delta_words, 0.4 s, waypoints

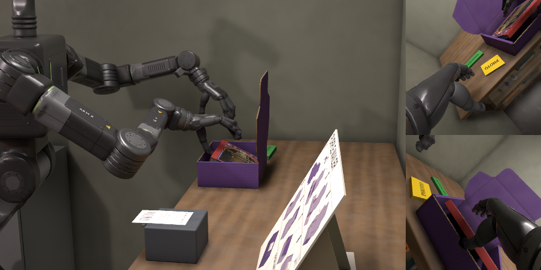R 55 459 1864, 56 83 3, 77 -53 36, 74, tips 15 0 123, 21 89 125, 4 89 125, -12 90 122, -28 92 108. L 31 442 2153, 0 100 0, -88 0 47, 80, tips 15 1 124, 21 -94 126, 4 -94 125, -13 -95 121, -28 -96 107. Base. Camera 1398, 0 22 97, 100 2 0

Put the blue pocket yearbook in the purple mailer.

R right 2 down 10 away 2 tipaway 2 tipleft 9 close 4t500504501i500500500m500499500r500500500l500500500 L right 0 tipaway 0 open 1t500500500i500500500m500500500r500500500l500500500 B500500500
